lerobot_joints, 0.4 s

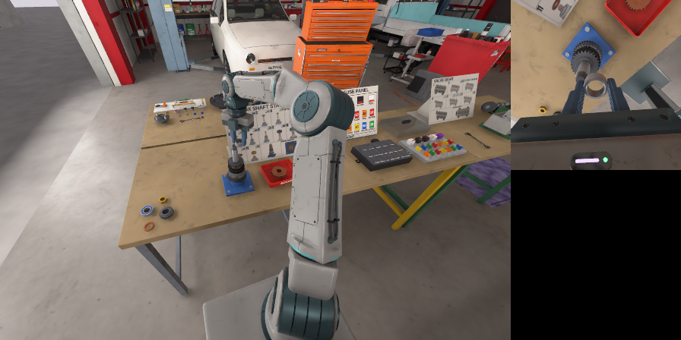R joints 32 38 48 79 -28 76 -118, 628 -24 266, 0 0 -100, -71 -71 0, 34. Torso joints 547. Camera 1 123 723, 68 -23 -69, -33 -95 0
{"j1.pos": 32.1, "j2.pos": 37.8, "j3.pos": 48.5, "j4.pos": 78.7, "j5.pos": -28.1, "j6.pos": 75.6, "j7.pos": -117.8, "grip.pos": 31, "t1.pos": 547.1}

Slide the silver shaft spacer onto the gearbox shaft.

{"j1.pos": 28.1, "j2.pos": 40.5, "j3.pos": 47.7, "j4.pos": 73.9, "j5.pos": -29.2, "j6.pos": 77.7, "j7.pos": -117.1, "grip.pos": 23, "t1.pos": 547.2}
